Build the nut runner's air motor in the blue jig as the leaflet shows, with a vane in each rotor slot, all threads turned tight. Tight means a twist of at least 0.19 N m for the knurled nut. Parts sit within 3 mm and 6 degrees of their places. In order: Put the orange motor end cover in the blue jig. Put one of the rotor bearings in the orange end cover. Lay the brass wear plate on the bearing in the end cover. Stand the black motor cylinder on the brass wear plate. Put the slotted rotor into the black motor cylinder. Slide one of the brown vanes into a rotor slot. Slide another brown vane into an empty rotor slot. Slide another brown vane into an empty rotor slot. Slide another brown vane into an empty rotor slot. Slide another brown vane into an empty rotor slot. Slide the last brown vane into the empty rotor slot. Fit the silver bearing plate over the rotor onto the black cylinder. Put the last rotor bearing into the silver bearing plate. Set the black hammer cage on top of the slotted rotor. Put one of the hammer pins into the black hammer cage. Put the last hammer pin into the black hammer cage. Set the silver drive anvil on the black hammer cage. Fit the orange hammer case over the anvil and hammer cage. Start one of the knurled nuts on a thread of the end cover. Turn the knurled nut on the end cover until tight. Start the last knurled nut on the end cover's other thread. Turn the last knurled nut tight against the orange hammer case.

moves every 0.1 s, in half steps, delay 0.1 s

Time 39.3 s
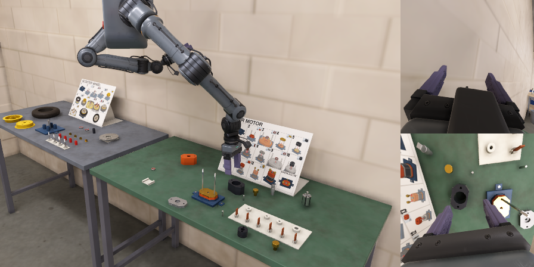C520 R543667586507600496437501422072e499547551 L489542720584449518520500402094e356556688

R517558513507532506500
R509538505502516501500
R505520497
hold
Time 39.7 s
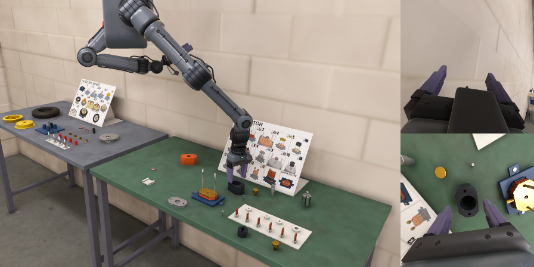C520 R547679590500600500418500443072e500555570 L489542720584449517520500402094e356556688

hold
hold
hold
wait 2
R498512499
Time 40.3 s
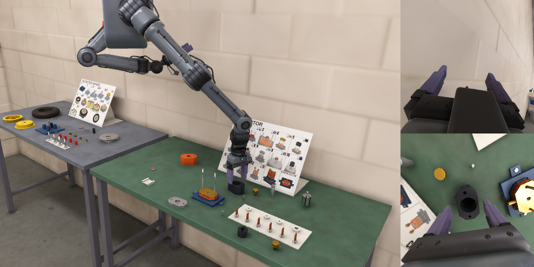C520 R548680590501600500418500443072e500556571 L489542720584449517520500402094e356556688

R498524501502500501500
R497526503
R502518501500500500460
R502510499500500500460
